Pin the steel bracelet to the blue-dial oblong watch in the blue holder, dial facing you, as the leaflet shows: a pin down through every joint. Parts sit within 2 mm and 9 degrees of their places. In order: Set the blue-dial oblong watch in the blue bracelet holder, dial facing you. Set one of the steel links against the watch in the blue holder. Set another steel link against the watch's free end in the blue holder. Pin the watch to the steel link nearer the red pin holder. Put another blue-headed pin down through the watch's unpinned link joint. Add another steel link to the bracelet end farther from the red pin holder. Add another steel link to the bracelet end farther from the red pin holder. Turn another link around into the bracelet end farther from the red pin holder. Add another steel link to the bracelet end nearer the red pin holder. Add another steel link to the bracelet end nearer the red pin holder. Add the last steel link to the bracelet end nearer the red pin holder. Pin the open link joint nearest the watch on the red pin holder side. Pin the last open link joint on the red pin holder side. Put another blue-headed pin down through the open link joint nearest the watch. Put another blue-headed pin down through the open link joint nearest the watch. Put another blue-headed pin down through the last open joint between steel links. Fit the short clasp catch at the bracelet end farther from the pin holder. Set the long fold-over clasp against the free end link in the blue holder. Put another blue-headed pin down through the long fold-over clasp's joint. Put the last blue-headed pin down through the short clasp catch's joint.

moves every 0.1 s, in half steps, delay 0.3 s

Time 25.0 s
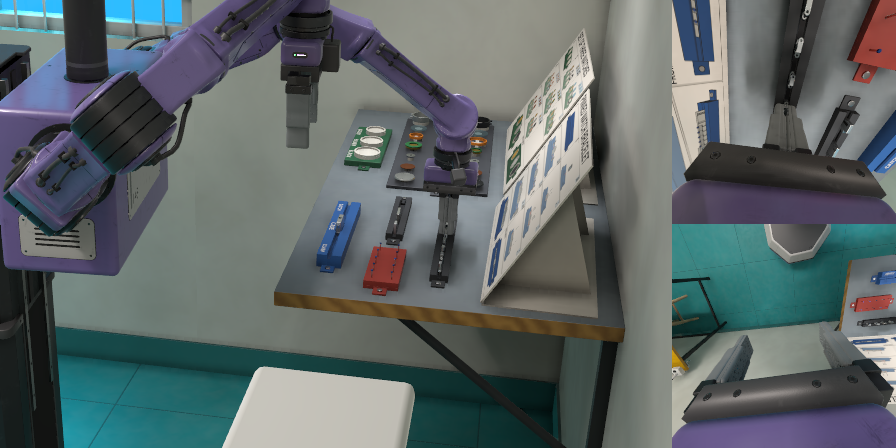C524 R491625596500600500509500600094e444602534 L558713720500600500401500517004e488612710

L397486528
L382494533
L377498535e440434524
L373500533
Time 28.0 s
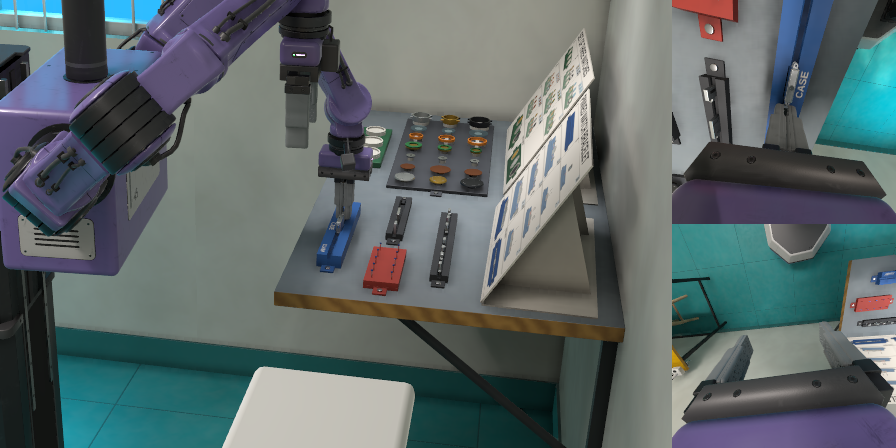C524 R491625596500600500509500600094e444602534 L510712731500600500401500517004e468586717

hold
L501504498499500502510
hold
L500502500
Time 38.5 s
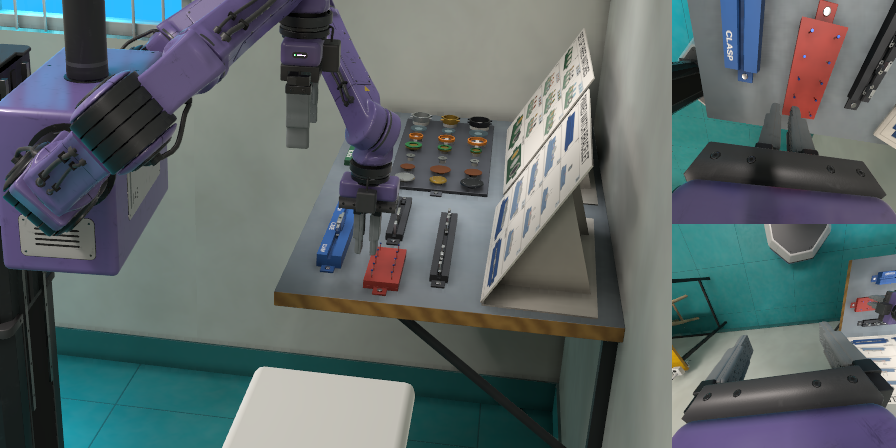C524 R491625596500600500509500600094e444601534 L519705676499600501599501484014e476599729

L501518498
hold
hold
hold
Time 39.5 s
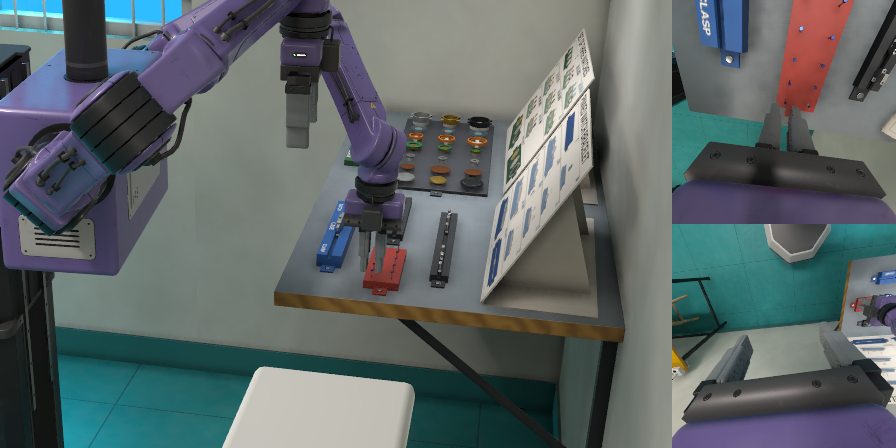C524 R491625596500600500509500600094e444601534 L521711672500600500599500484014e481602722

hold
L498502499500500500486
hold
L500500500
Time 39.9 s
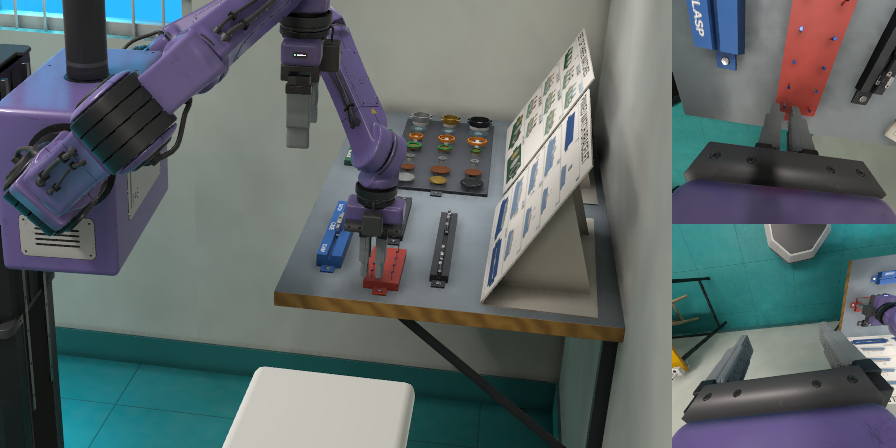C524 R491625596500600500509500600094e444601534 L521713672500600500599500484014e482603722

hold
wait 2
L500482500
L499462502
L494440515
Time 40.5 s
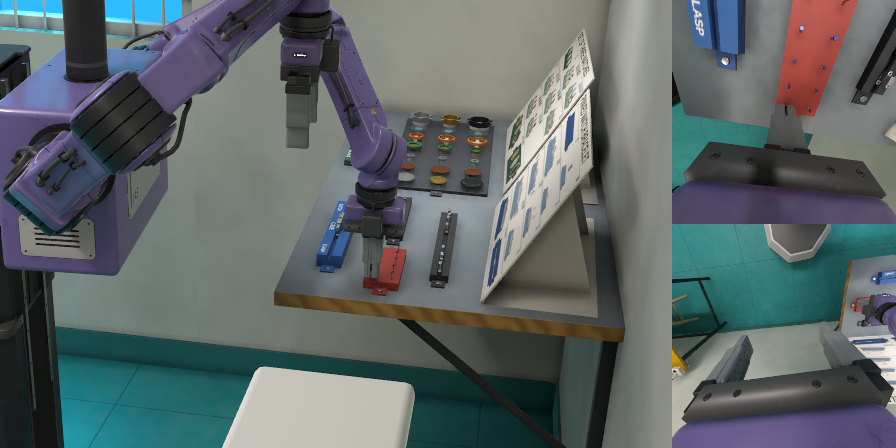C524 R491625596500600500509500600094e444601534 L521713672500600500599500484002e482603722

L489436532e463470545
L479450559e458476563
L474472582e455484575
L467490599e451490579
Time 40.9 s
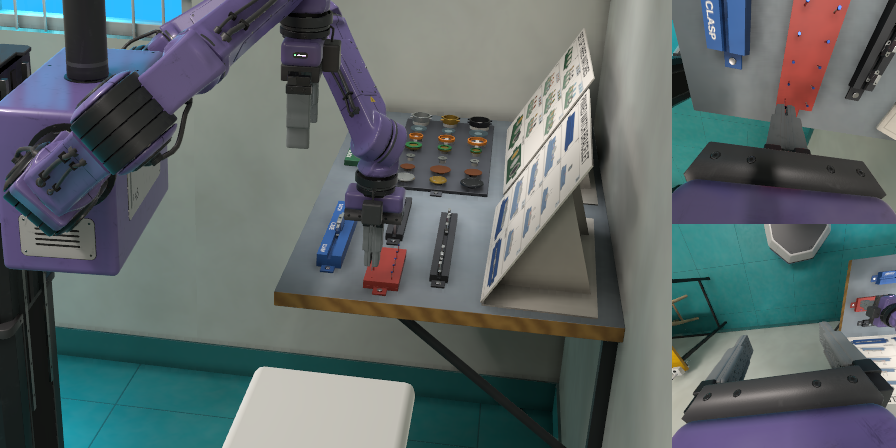C524 R491625596500600500509500600094e444601534 L521706673500600500599500484002e480601723

L464496604e445496583
L463500608
L463502608
L464504604
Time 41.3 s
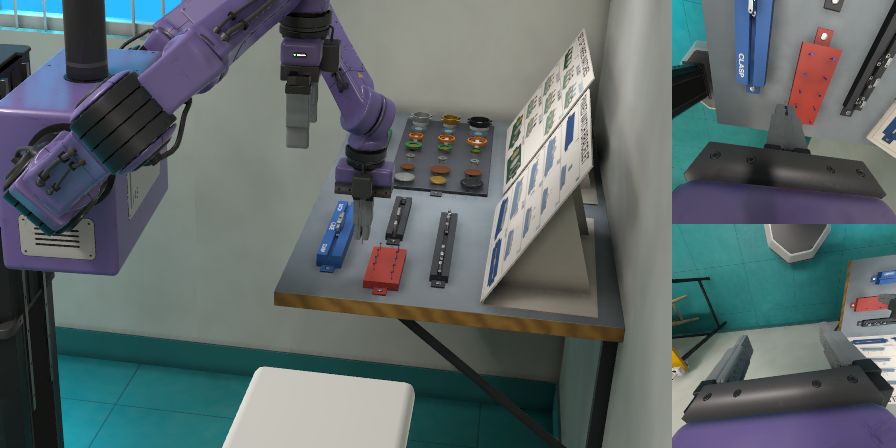C524 R491625596500600500509500600094e444602534 L516701687500600499599500484002e472597735

L468504595
L475506574
L483506551
L491508527e485510520
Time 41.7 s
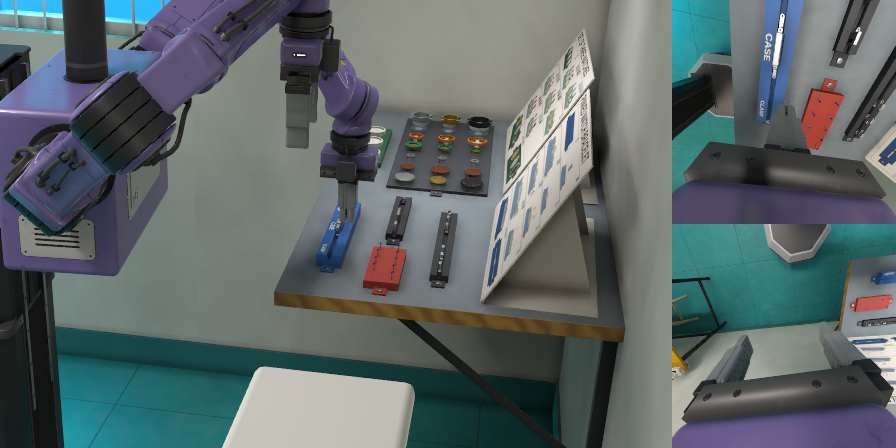C524 R491625596500600500509500600094e444602534 L510702705500600499599500484002e461598750

L497508512
hold
hold
L500502500
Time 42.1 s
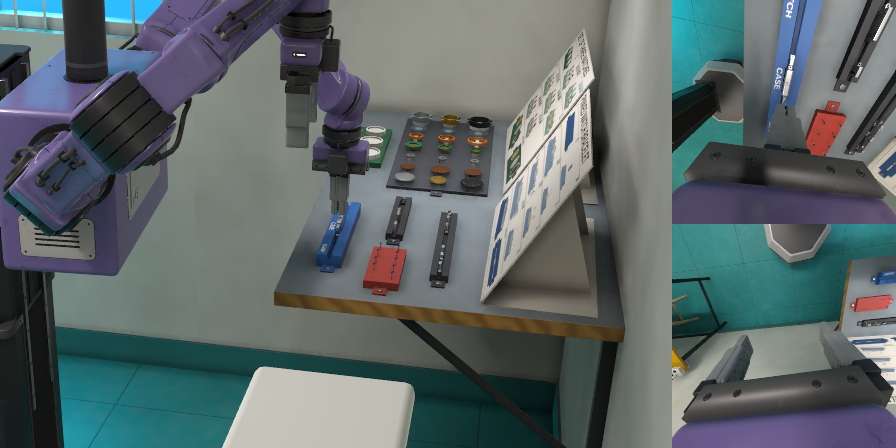C524 R491625596500600500509500600094e444602534 L507703713500600500599500484002e454599756

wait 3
L500504500
L499508502
L499514502
L499514502
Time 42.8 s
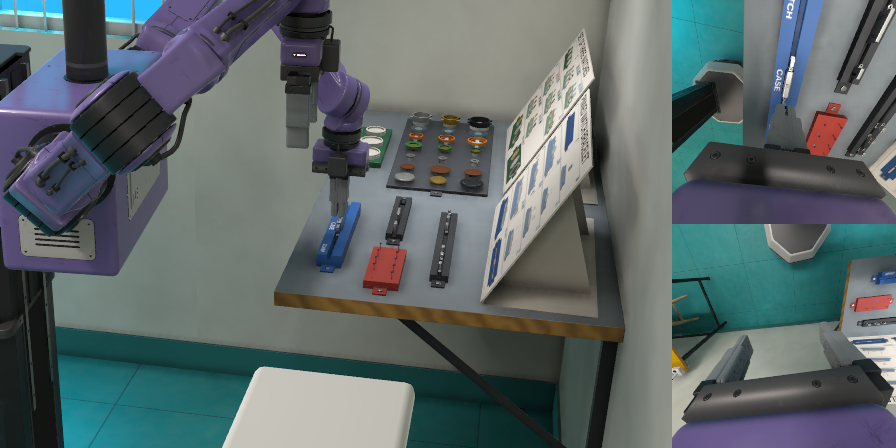C524 R491625596500600500509500600094e444602534 L507703713500600500599500484002e454600757

L500510500
hold
hold
hold
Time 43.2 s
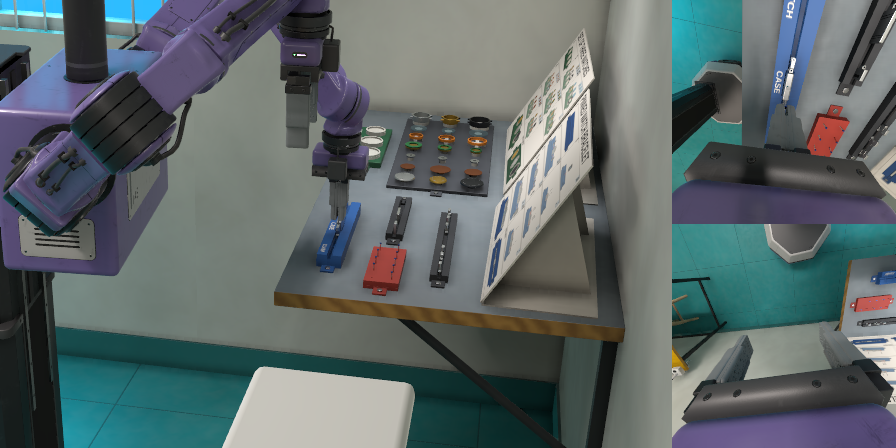C524 R491625596500600500509500600094e444602534 L507706713500600500599500484002e455601757

L500508500
L501514498
L501514498
hold
hold
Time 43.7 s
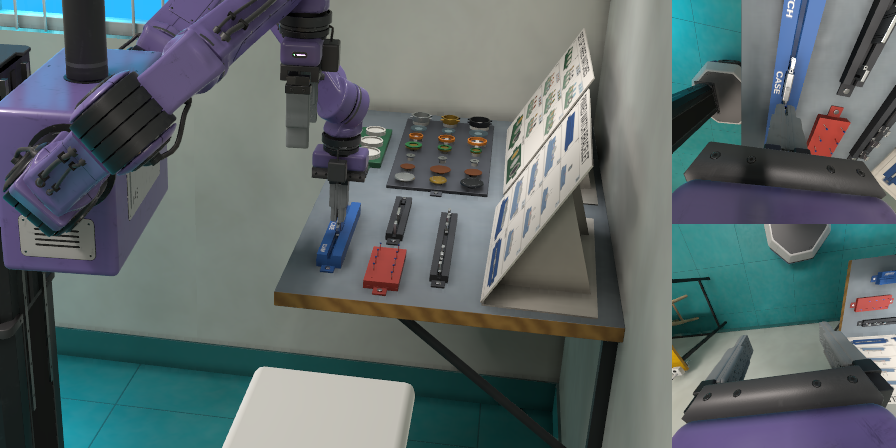C524 R491625596500600500509500600094e444602534 L507707713500600500599500484002e456601757

hold
hold
hold
L498506499
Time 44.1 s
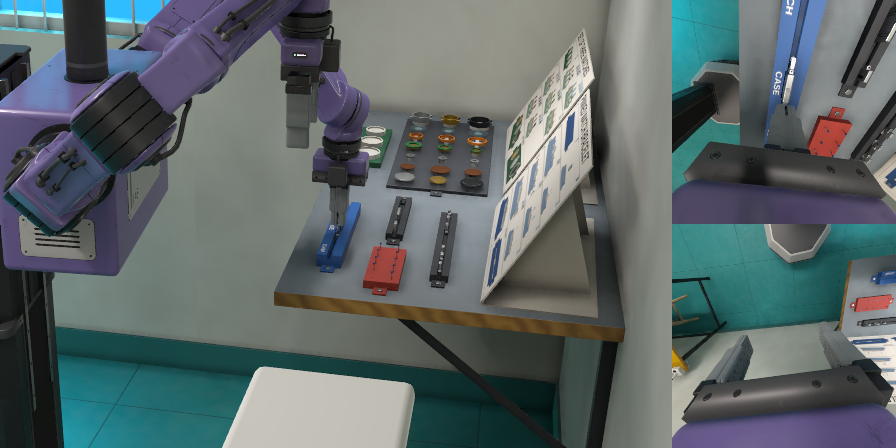C524 R491625596500600500509500600094e444602534 L507708713500600500599500484002e457601756

L498510499
L498512499
L500508500500500500512
hold
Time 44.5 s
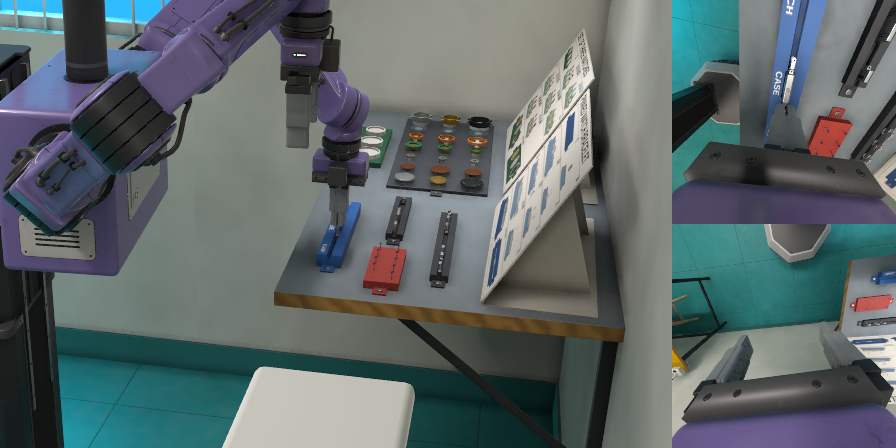C524 R491625596500600500509500600094e444602534 L507708713500600500599500484002e457601756

hold
hold
hold
hold
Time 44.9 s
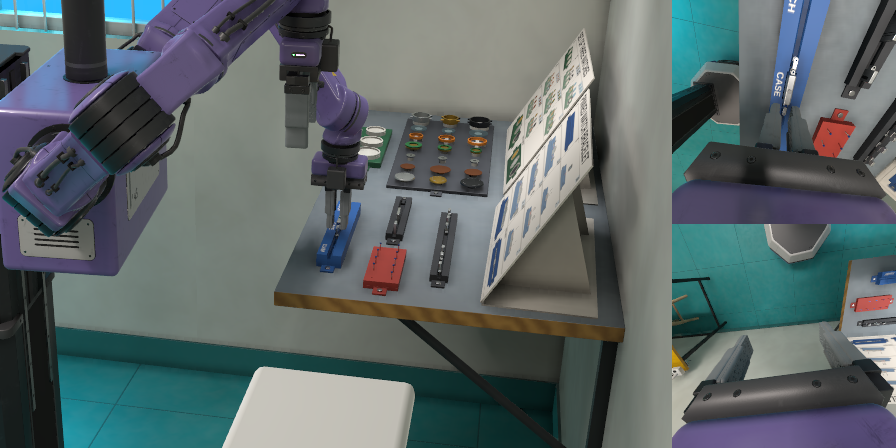C524 R491625596500600500509500600094e444602534 L507710713500600500599500484014e458602756

hold
hold
L500490500
L500480500500496500500
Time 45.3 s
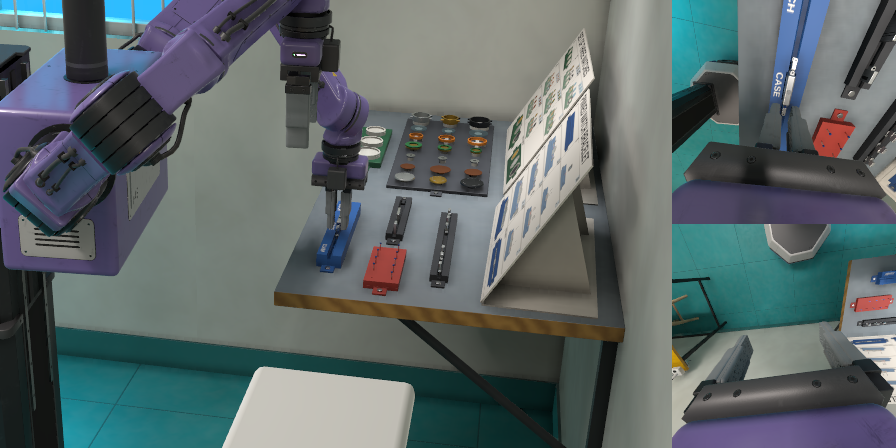C524 R491625596500600500509500600094e444602534 L507710713500600500599500484014e458602756

L503474497500474500500
L509478495500448500500e498474480
L516486494500414500500e510466461
L524492490500390500500e519462445
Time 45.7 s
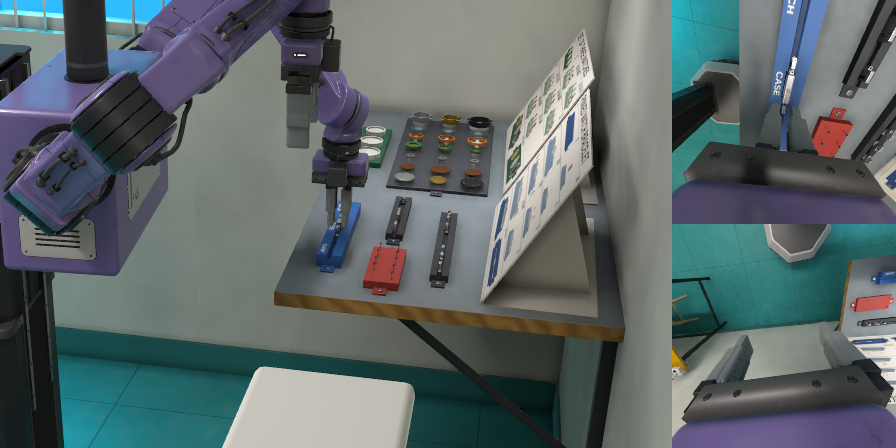C524 R491625596500600500509500600094e444602534 L507708713500600500599500485014e457601756

L528496490500376500500e525460430
L530498486500372500500e528462425
L530498486500372500500e528466423
L530500486500372500500e526472422
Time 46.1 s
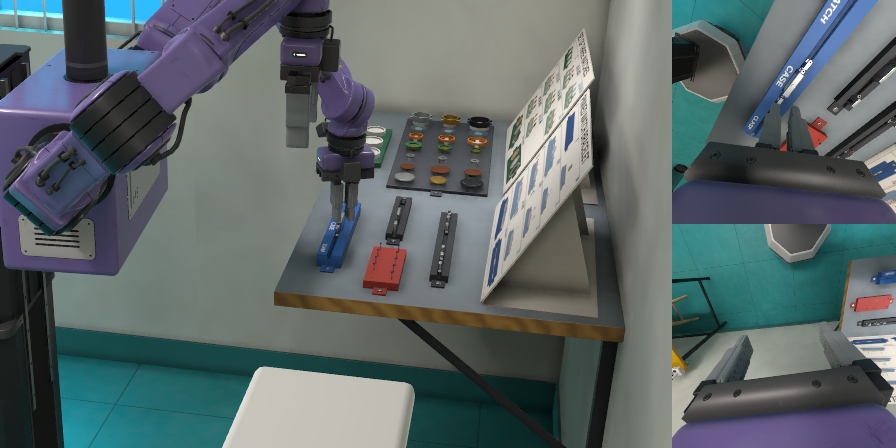C524 R491625596500600500509500600094e444601534 L510705712500600500594500535014e458596750

L531500487500372500500e525478421
L531500487500372500500e522482422
L531500487500370500500e521486424
L531498487500370500500e521490424
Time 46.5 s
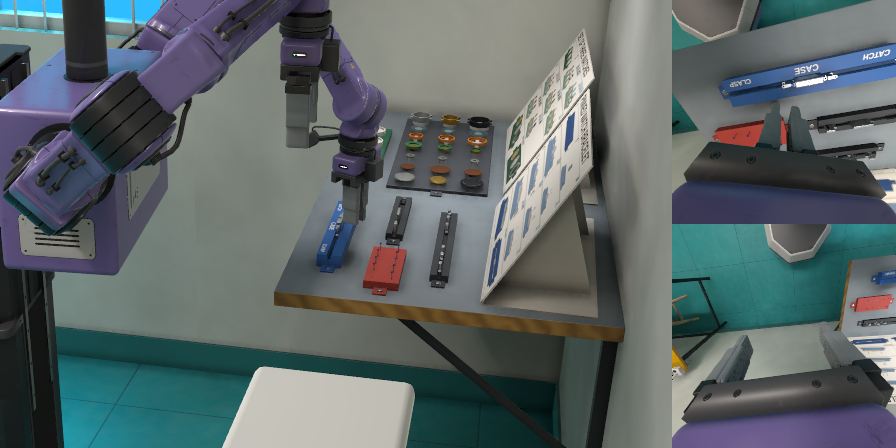C524 R491625596500600500509500600094e444601534 L515705710500600500544500590014e463590737

L531500487500370500500e519496425
L530502486500372500500e518500427
L529502488501372498500e515502428
L526502489501376498500
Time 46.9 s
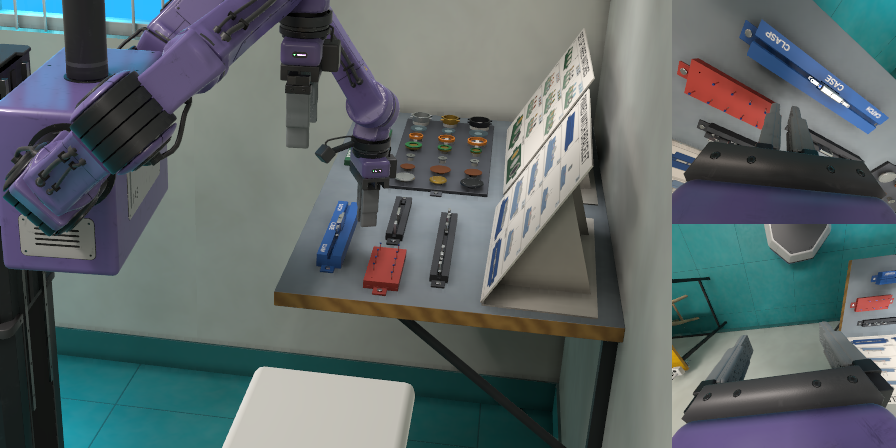C524 R491625596500600500509500600094e444601534 L521705708500600500469500595014e467587724

L521510492500388500500
L514520493500410500500
L508528497500442500500
L503528499
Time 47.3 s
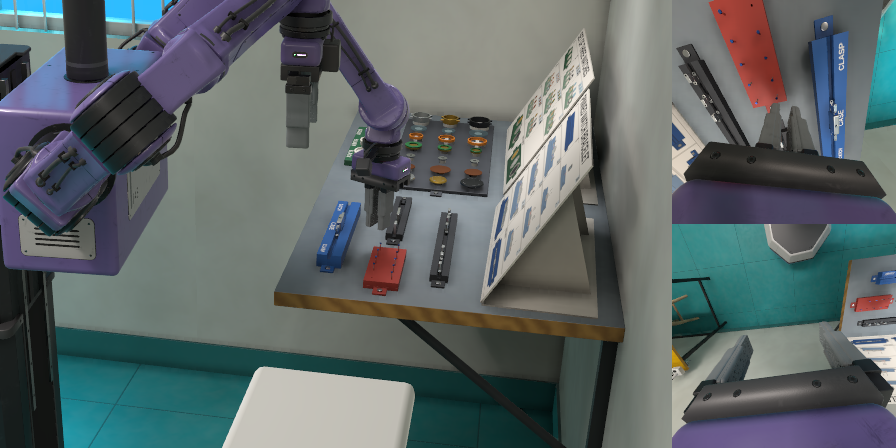C524 R491625596500600500509500600094e444601534 L526706706500600500412500548014e470588711

L500520500
hold
hold
hold
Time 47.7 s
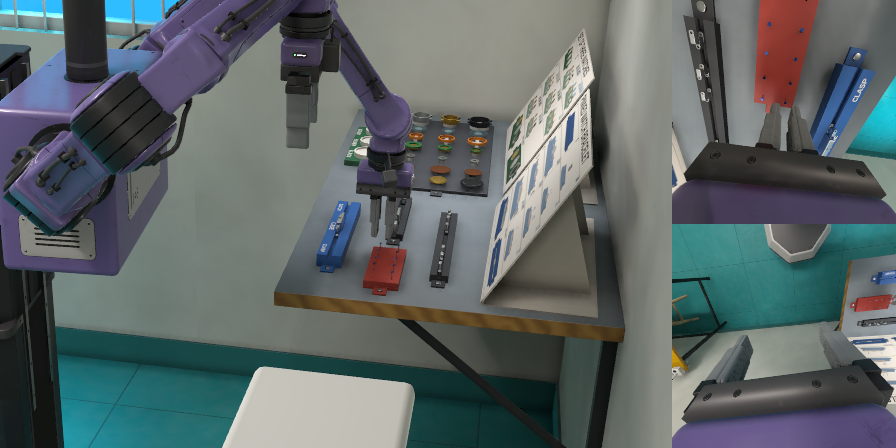C524 R491625596500600500509500600094e444601534 L527710705500600500401500516014e473590705

hold
L501506503
L501514503
L501516503
L500512500
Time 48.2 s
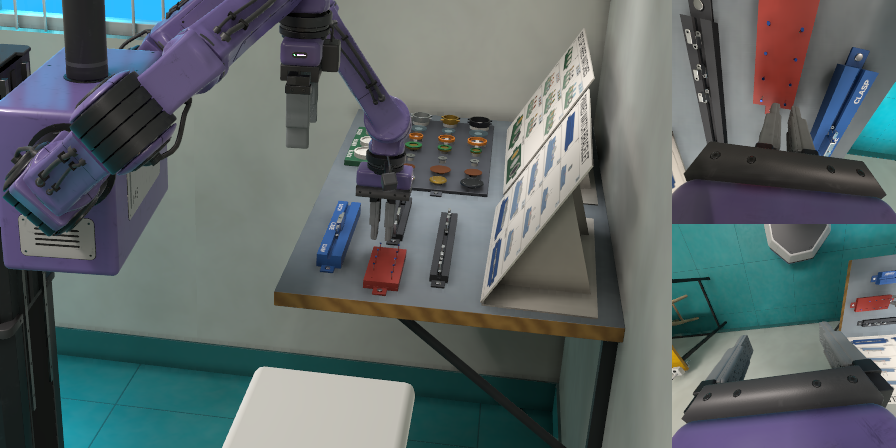C524 R491625596500600500509500600094e444601534 L527711705500600500401500516014e473591705

hold
hold
hold
L500500500500500500486
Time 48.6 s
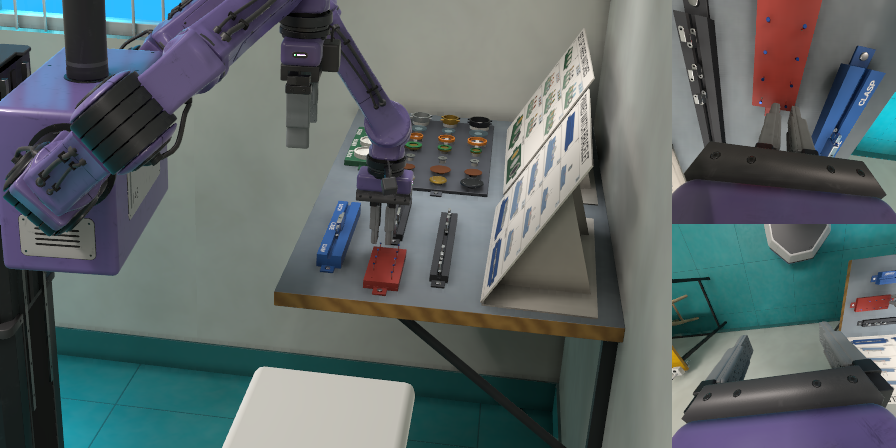C524 R491625596500600500509500600094e444601534 L527713705500600500401500516014e475592705

hold
hold
hold
hold
hold
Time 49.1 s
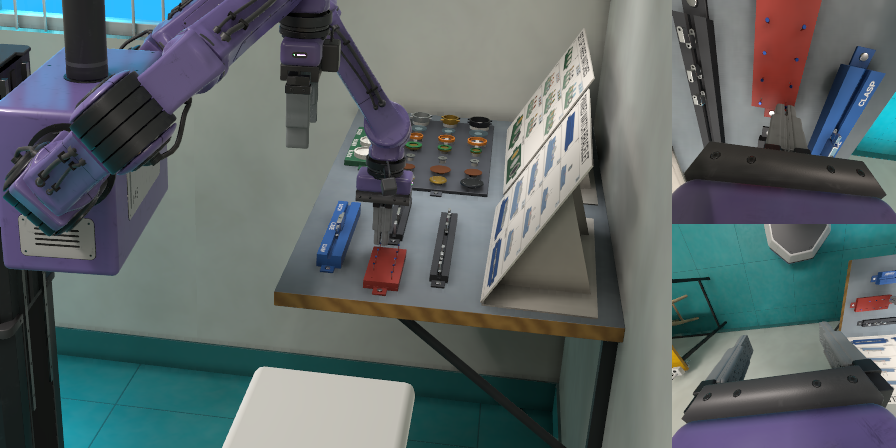C524 R491625596500600500509500600094e444601534 L527713705500600500401500517002e475592705

L500480500
L498460504
L489440517
L474436535
L456452564
L440474585
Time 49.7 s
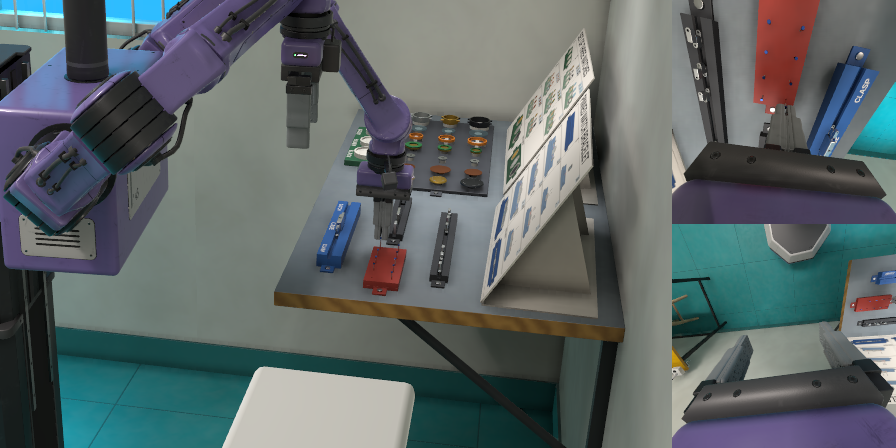C524 R492625596500600500509500600094e444601534 L527709705500600500401500517002e473591705

L433492597
L433500596
L448504578
L462506553
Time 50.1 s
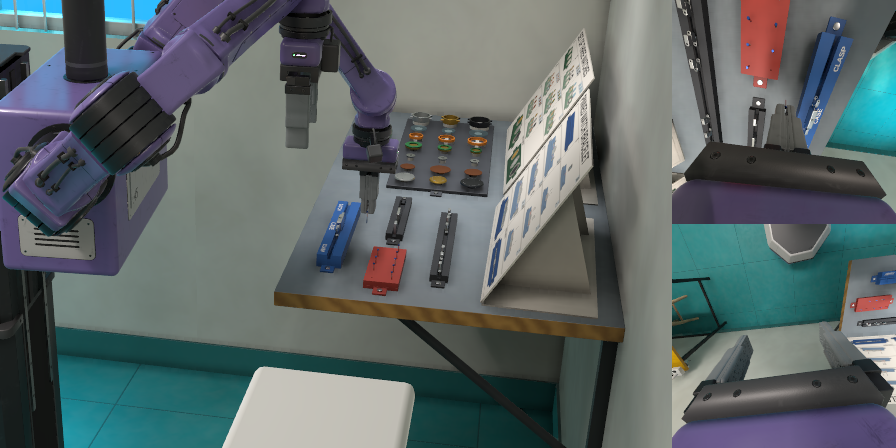C524 R491625596500600500509500600094e444601534 L519702716500600500401500517002e465584710

L479508528e492500523
L491508511e499502513
L498506504
hold
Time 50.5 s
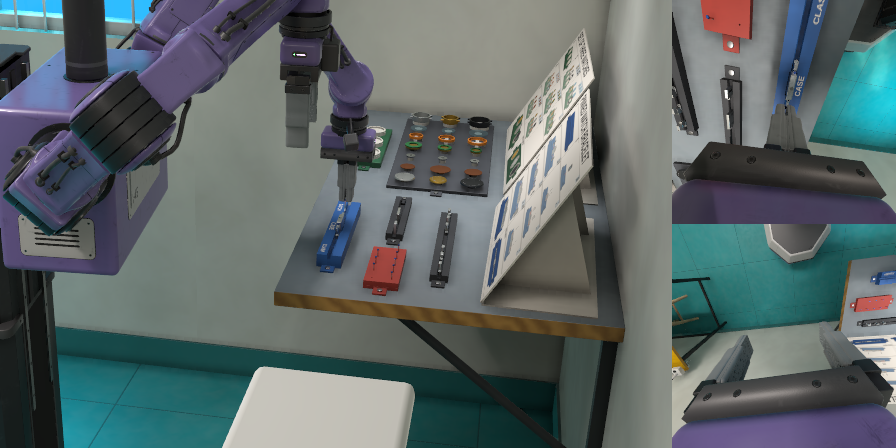C524 R491625596500600500509500600094e444602534 L510702729500600500401500517002e460581718

hold
L500500500
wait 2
L500506500
L500510500
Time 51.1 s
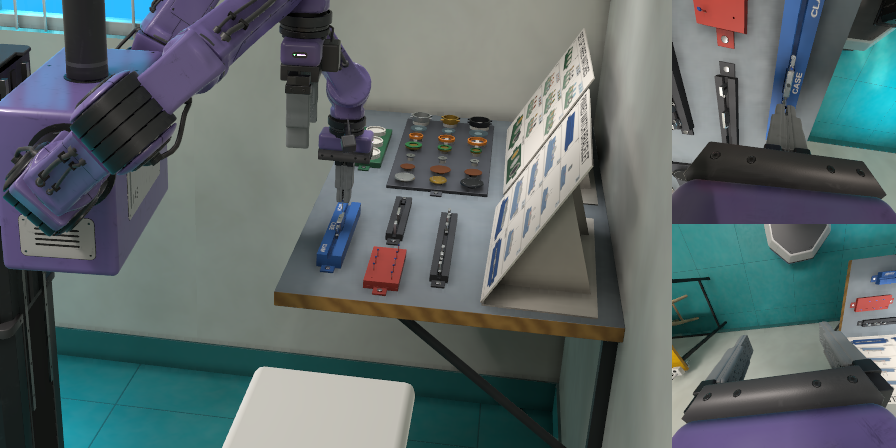C524 R491625596500600500509500600094e444601534 L510703730500600500401500517002e460581720

L500514500
L500514500
L500510500
hold
hold
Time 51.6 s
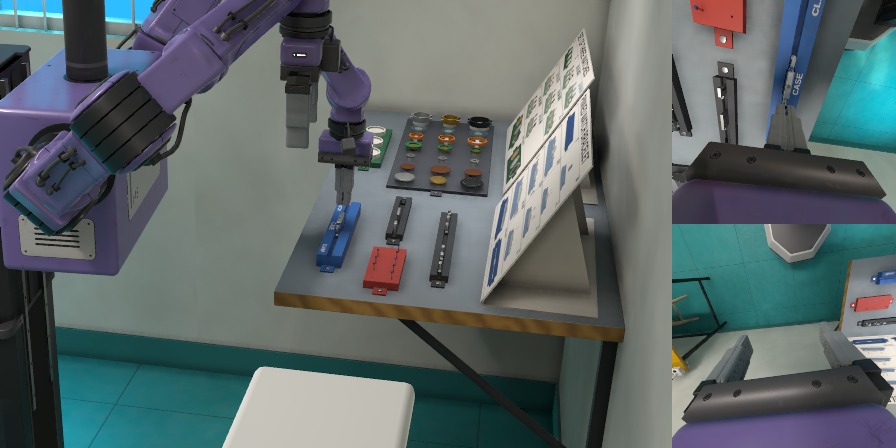C524 R491625596500600500509500600094e444601534 L510705730500600500401500517002e461582720

hold
L500508500
L500514500
L500514500
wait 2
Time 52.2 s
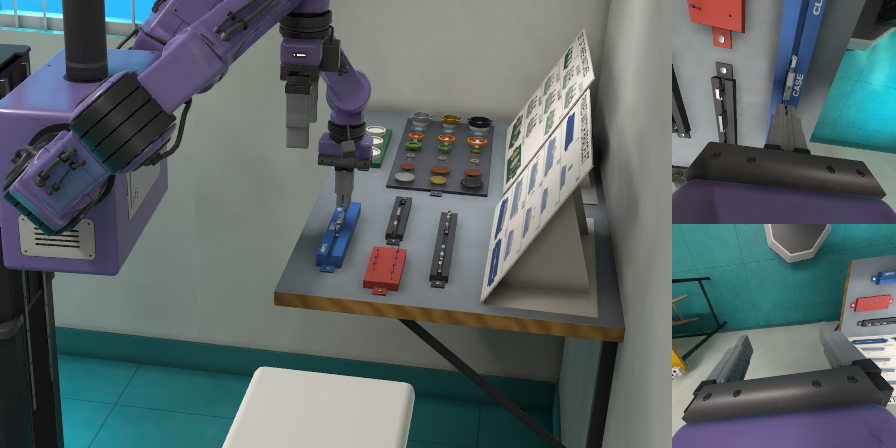C524 R491625596500600500509500600094e444601534 L510706730500600500401500517002e462583720

hold
L500504500
L500510500
L500510500
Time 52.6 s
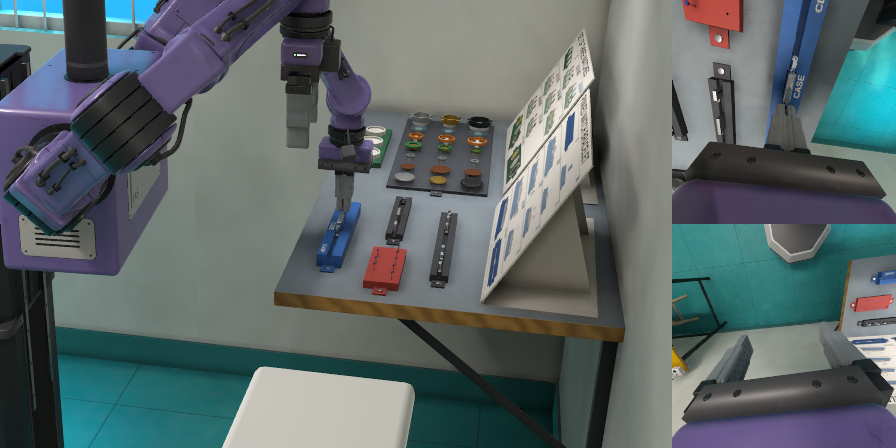C524 R491625596500600500509500600094e444601534 L510708730500600500401500517002e463584720

L500508500500500500512
hold
L498502499
hold
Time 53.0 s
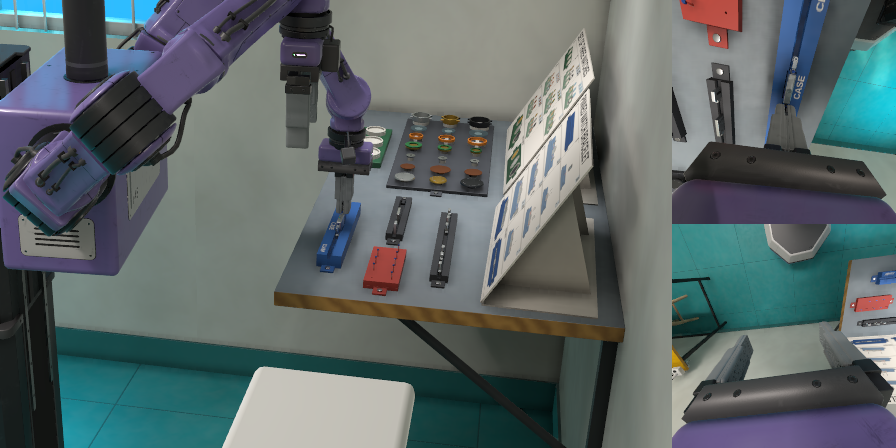C524 R491625596500600500509500600094e444602534 L510709730500600500401500516002e464584720

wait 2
L500490500
L502480501
L516474504
L533476510
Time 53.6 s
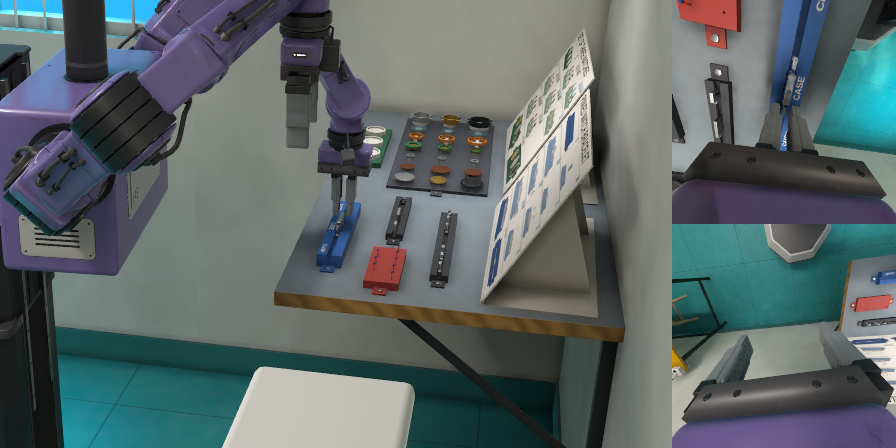C524 R491625596500600500509500600094e444601534 L510710729500600500401500517014e465585720

L559482519
L583490524
L600494530
L608496533
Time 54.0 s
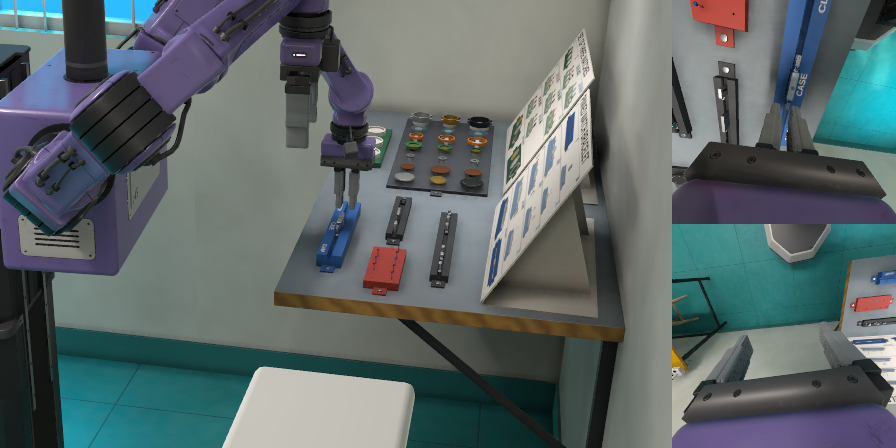C524 R491625596500600500509500600094e444601534 L512706730500600500401500517014e463584720

L611498534
L611500534
L612502532
L612502532
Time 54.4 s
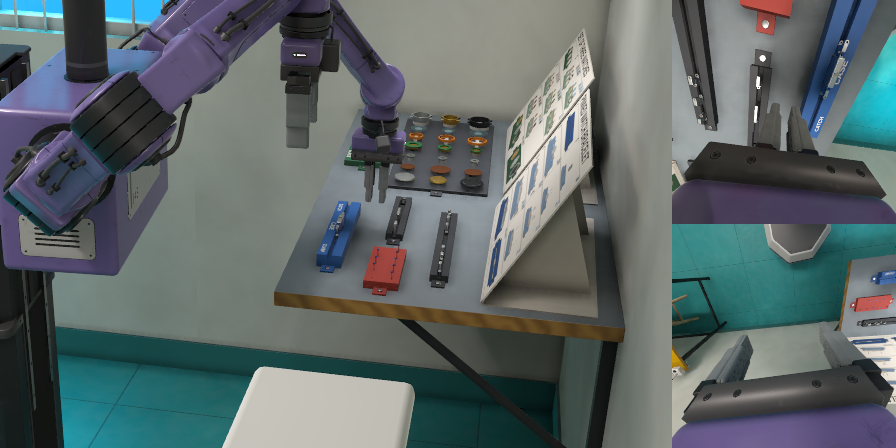C524 R491625596500600500509500600094e444602534 L527705735499600500401499517014e470590722

L606504532
L597506528
L573512522
L552518516
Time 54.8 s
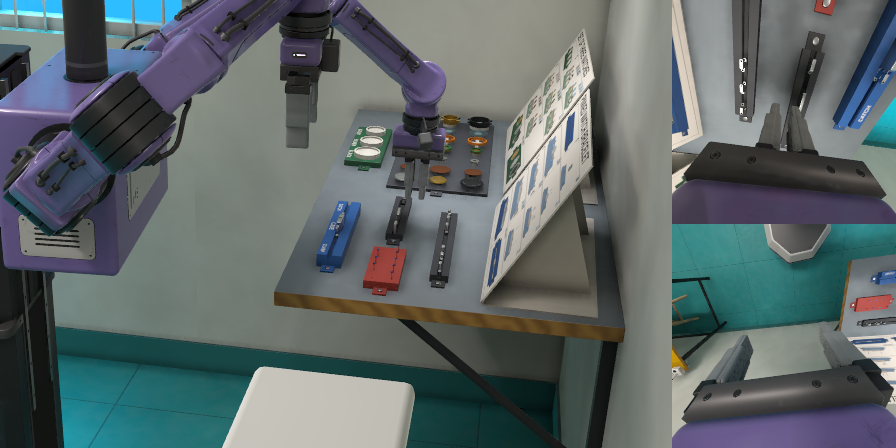C524 R491625596500600500509500600094e444602534 L547705741499600500401499516014e480602724

L527526509
L512530503
L502522501
hold
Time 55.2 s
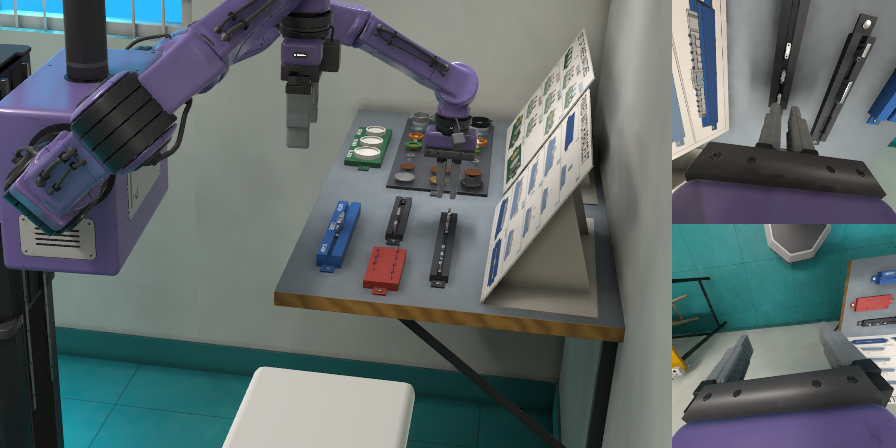C524 R491625596500600500509500600094e444602534 L560706745499600500401499517014e487616726

hold
L500500500
hold
hold
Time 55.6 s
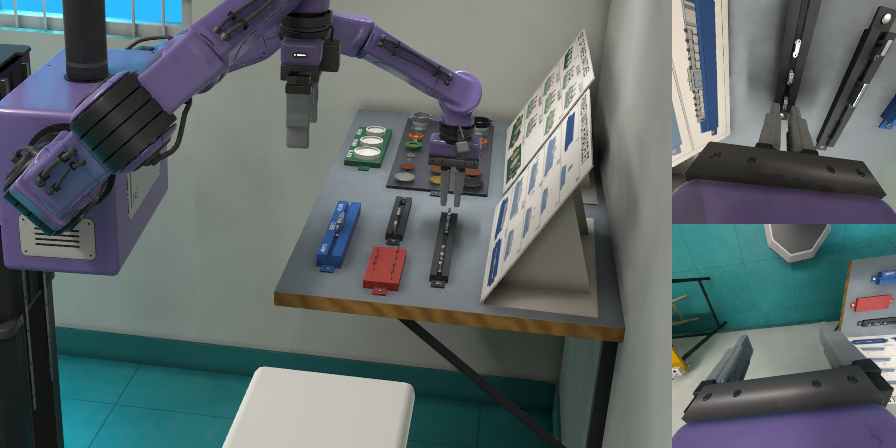C524 R491625596500600500509500600094e444601534 L562710745500600500401500517014e488620726

L500512500
L500524500
L500526500
L500518500
L500510500
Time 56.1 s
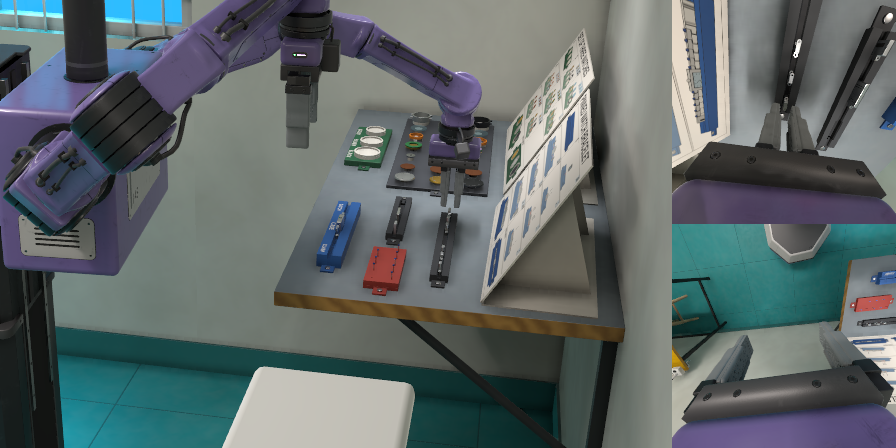C524 R491625596500600500509500600094e444601534 L562711745500600500401500517014e489620726

hold
L500500500
L500498500500500500486
hold
